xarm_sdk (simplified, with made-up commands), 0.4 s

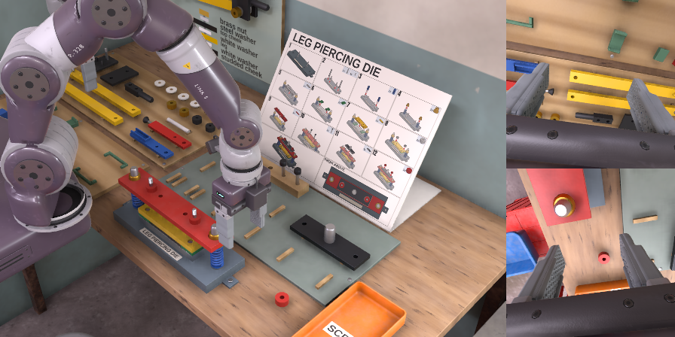R 297 -408 127, -1 1 -100, 100 -1 -1, 67. L 371 214 157, 1 1 -100, 0 100 1, 94. Base. Camera -304 -1038 934, 56 56 -61, 70 -71 0
right.set_servo_cartesian([297.3, -407.6, 127.0, -179.7, -0.4, 89.5])
right.set_gripper_position(603)
left.set_servo_cartesian([371.1, 213.7, 157.3, 179.7, 0.4, -180.0])
left.set_gripper_position(850)
base.move(0.0, 0.0, 0.0)

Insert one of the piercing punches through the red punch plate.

right.set_servo_cartesian([296.8, -402.4, 129.2, -179.7, -0.2, 89.5])
left.set_servo_cartesian([370.4, 218.4, 156.4, 180.0, 0.4, -179.9])
base.move(0.9, -12.1, 0.0)
